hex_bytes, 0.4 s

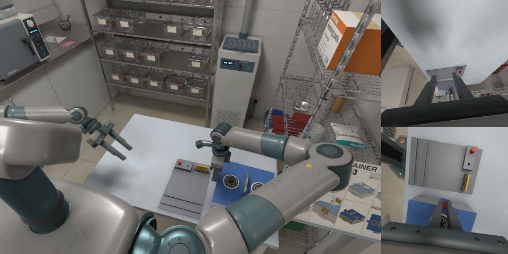R 128 807 562, 0 100 0, 25 0 97, 14. L -281 754 645, 69 70 -18, 25 0 97, 50. Base. Camera 912, 1 68 74, 100 -2 0

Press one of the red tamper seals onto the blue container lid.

7FE7F1872800800800EE77FE7FB7FD8008008009B2800800800
